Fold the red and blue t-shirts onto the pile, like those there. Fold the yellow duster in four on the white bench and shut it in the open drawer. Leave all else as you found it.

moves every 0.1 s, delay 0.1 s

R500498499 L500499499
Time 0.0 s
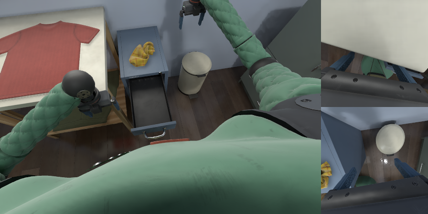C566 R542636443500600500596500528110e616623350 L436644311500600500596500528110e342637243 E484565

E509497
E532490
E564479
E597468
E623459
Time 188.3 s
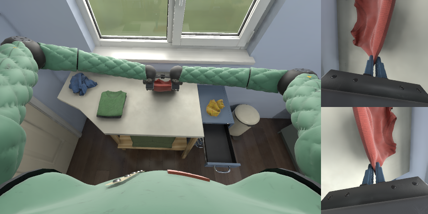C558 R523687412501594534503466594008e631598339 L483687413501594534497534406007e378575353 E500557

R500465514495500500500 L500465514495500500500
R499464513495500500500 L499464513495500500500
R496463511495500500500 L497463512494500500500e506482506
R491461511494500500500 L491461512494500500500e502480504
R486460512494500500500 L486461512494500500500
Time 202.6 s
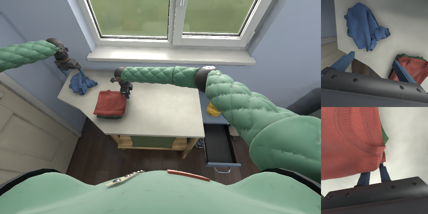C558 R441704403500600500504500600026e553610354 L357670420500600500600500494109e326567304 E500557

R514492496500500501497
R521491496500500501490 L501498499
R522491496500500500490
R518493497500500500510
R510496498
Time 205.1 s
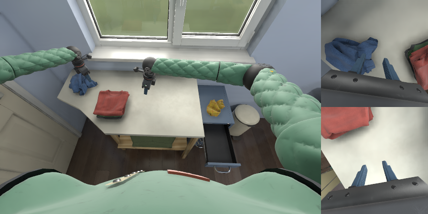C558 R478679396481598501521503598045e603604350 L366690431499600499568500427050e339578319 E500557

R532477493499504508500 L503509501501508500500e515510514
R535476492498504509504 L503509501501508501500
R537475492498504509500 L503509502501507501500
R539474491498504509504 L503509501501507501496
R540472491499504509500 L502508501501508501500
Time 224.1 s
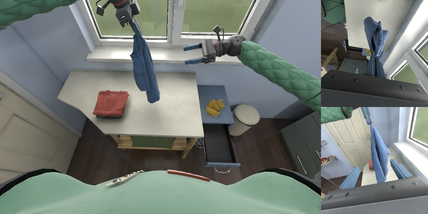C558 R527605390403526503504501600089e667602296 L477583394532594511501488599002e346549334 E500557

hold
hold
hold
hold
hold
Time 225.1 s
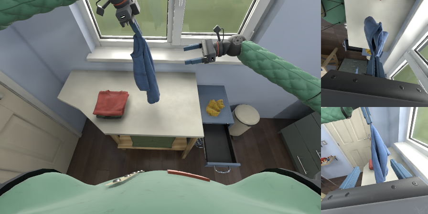C558 R527605390403526503504501600089e667602296 L477583394532594511501488599002e346549334 E500557

hold
hold
hold
hold
hold
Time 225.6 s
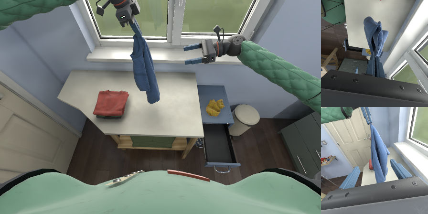C558 R527605390403526503504501600089e667602296 L477583394532594511501488599002e346549334 E500557

hold
hold
L499498498501504501500
L499498498503509501500
L500498499505513501500
L500499499506516502500
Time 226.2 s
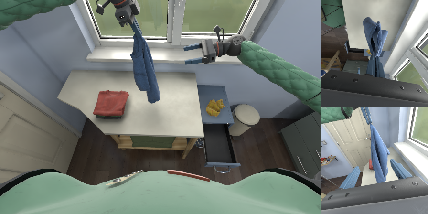C558 R527605390403526503504501600089e667602296 L477583394532594511511485598002e346549335 E500557

L500499499506517502500
L500498498506517502500e503500503
L500498498506517502500
L499498498506518502500
L499499498506518502500
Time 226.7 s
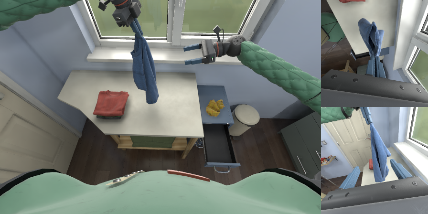C558 R527606390403526503504501600089e667602296 L478584394532594511546475585002e347550335 E500557

L500498499506517502500
L500498499506517502500
L500498499506518501500
L500498498506518501500
L500498498506517502500e503500503
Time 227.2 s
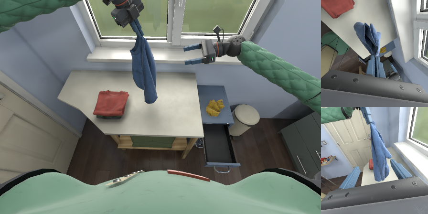C558 R527606390403526503504501600089e667602296 L478584394532594511570469564002e347550335 E500557

L500498499506517502500
L500498499506517502500
L499499498506517502500
L499499498506518502500
L500499499506518502500
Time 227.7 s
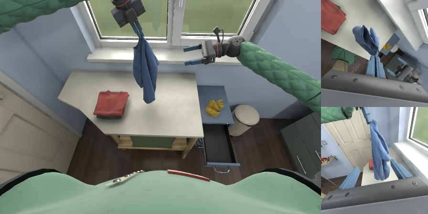C558 R527606390403526503504501600089e667603296 L478584394532594511588466534002e347551335 E500557

L500498499506517502500
L500498498506517502500
L500498498506517502500
L500498498506518502500e504501504
Re497503507 L500498499506518502500
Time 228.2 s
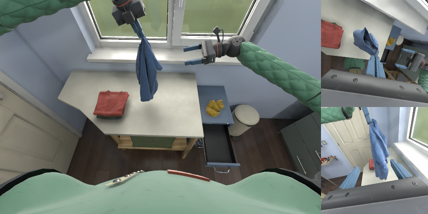C558 R527606390403526503504501600089e667602296 L479584394532594511595468499002e348552336 E500557

L500498499506517502500
R500497499501500500500 L500497499506517502500
R499501498 L499500498506518502500
L499498498506517501500
L499498498506517501500
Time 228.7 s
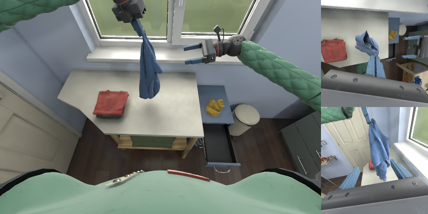C558 R527605390403525504504500600089e667601296 L479583394532594511590474464002e348550336 E500557

L500498499506517502500
L500498499506516502500
L500499498505514502500
L499499498504511501500
L499498499503509501500
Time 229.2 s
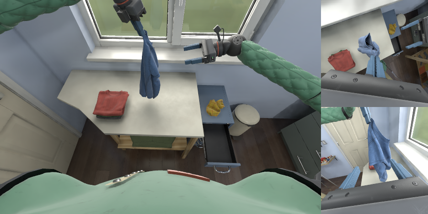C558 R527605390403525504504500600089e667601296 L480583394532594511574482436002e348551336 E500557

L499498499
L499499498500501500500
L499499498
hold
hold
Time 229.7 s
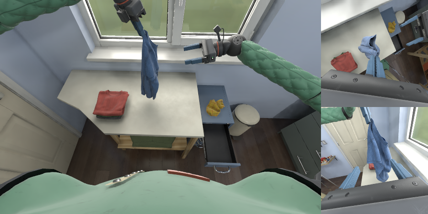C558 R527605390403525504504500600089e667601296 L480583394532594510572483432002e349551337 E500557

hold
hold
hold
hold
hold
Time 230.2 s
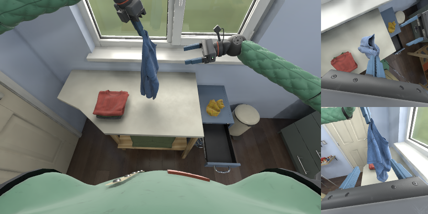C558 R527605390403525504504500600089e667601296 L480583394532594510572483432002e349551337 E500557

hold
hold
hold
hold
hold
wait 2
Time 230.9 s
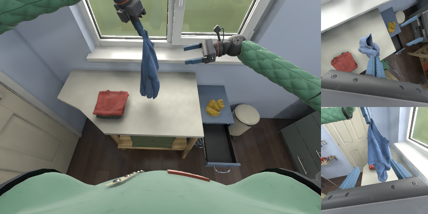C558 R527605390403525504504500600089e667601296 L480583394532594510572483432002e349551337 E500557

hold
hold
hold
hold
hold
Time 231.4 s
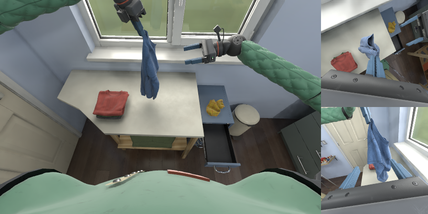C558 R527605390403525504504500600089e667601296 L480583394532594510572483432002e349551337 E500557

hold
hold
hold
hold
R487496501500497500492
R473494503500494499474
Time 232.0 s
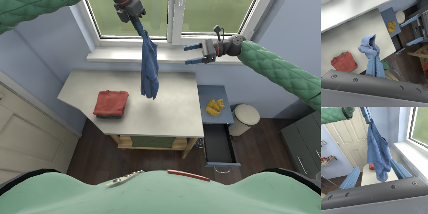C558 R527605390403525503503500600089e666602299 L480583394532594510572483432002e348551337 E500557

R460492505500491499500
R453490507500489500485e459511547
R453490507500489500500e459508545
R458490505501490499492e460506541
R469492503501492499500e467505531
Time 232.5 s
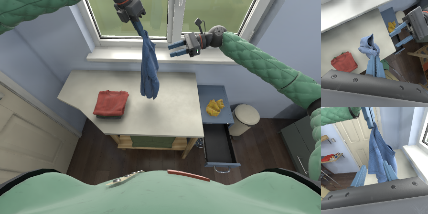C558 R507601394404526487486500599048e651606316 L480583394532594510572483432002e349551336 E500557

R476493501500494500500e472504524
R488496500
R497497499
hold
R501499499
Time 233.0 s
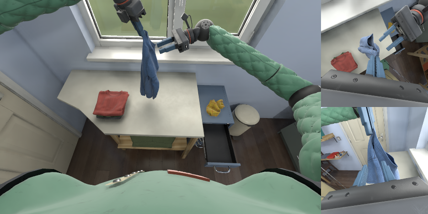C558 R496599395406526478478500597040e642607324 L480583394532594510572483432002e349551336 E500557

hold
hold
R500499499
R501499499
hold
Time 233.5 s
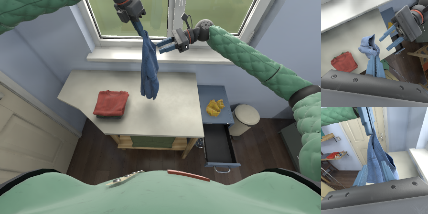C558 R496600395406526478478500597040e642607324 L480583394532594510572483432002e349551336 E500557

hold
hold
hold
hold
hold
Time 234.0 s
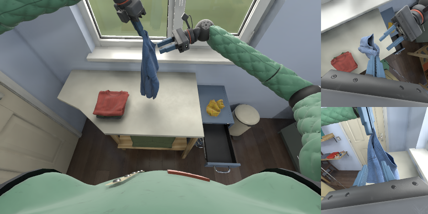C558 R497600395406526478478500598040e642607324 L480583394532594510572483432002e349551336 E500557

hold
hold
hold
R493500498
R485501496
R479502495
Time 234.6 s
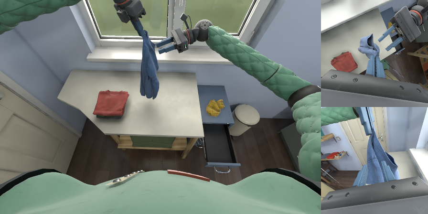C558 R493600395406526478478500598040e640608326 L480583394532594510572483432002e349551336 E500557

R478502495501499500500
R481502495e484504511
R488500496
R495499497
R499499498
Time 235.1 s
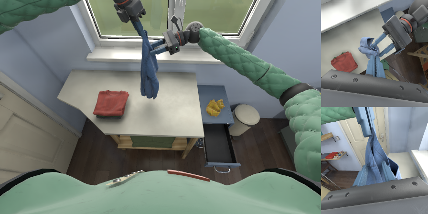C558 R486601393406526478477499597040e636609328 L480583394532594510572483432002e349551336 E500557

hold
R501498499500500500488
hold
hold
R500499498
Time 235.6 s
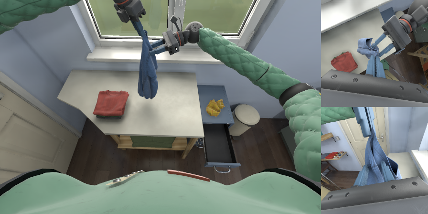C558 R485601393406526478477500597028e636609329 L480583394532594510572483432002e349551336 E500557

hold
hold
hold
hold
hold
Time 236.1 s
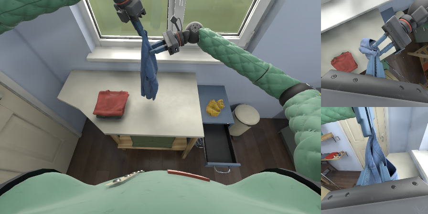C558 R485601393406526478477500597028e636609329 L480583394532594510572483432002e349551336 E500557

hold
hold
hold
hold
hold
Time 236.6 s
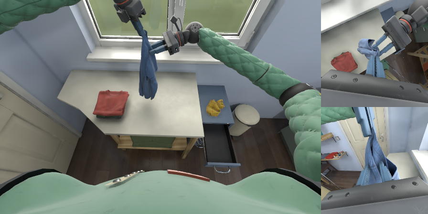C558 R485601393406526478477500597028e636609329 L480583394532594510572483432002e349551336 E500557

hold
hold
hold
hold
hold
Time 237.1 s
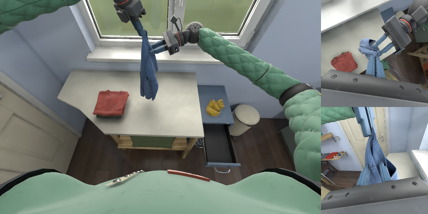C558 R485601393406526478477500597028e636609329 L480583394532594510572483432002e349551336 E500557

hold
hold
hold
hold
hold
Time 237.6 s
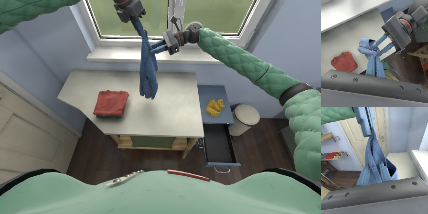C558 R485601393406526478477500597028e636609329 L480583394532594510572483432002e349551336 E500557

hold
hold
hold
hold
hold
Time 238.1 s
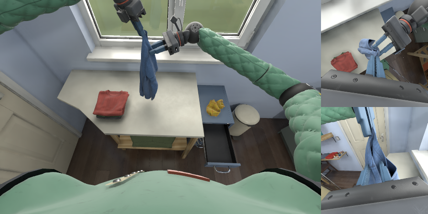C558 R485601393406526478477500597028e636609329 L480583394532594510572483432002e349551336 E500557

hold
hold
hold
hold
hold
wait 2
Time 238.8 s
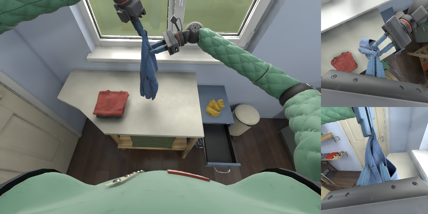C558 R485601393406526478477500597028e636609329 L480583394532594510572483432002e349551336 E500557

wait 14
R500498499500500500490
R500499499500500500490
R500499499500500500490
R500498498500500500497
R501498498
hold
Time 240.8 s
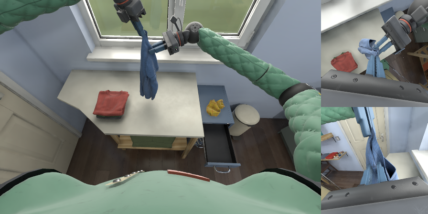C558 R485601393406526478477500597015e635609329 L480583394532594510572483432002e349551336 E500557

R500499499500500500493
hold
hold
hold
R501498498500500500495
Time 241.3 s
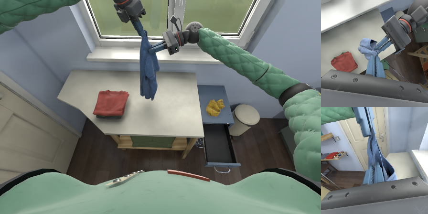C558 R485601393406526478477500597006e635609329 L480583394532594510572483432002e349551336 E500557

hold
hold
R500499499
hold
hold
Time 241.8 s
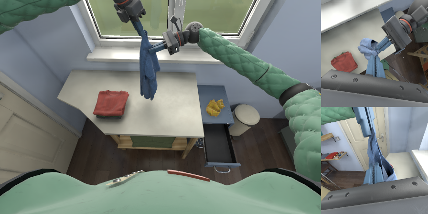C558 R485601393406526478477500597004e635609329 L480583394532594510572483432002e349551336 E500557

hold
hold
hold
R501498498
hold
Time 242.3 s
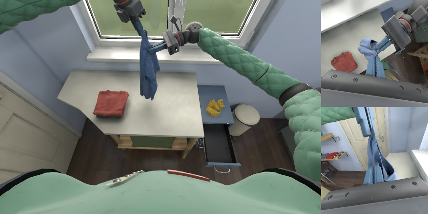C558 R485601393406526478477500597004e635609329 L480583394532594510572483432002e349551336 E500557

hold
hold
hold
hold
hold
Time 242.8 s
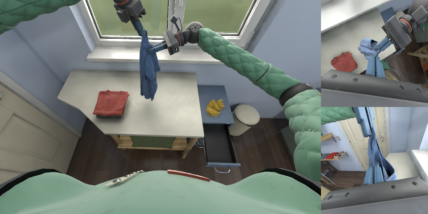C558 R485601393406526478477500597004e636609329 L480583394532594510572483432002e349551336 E500557

hold
hold
hold
hold
hold
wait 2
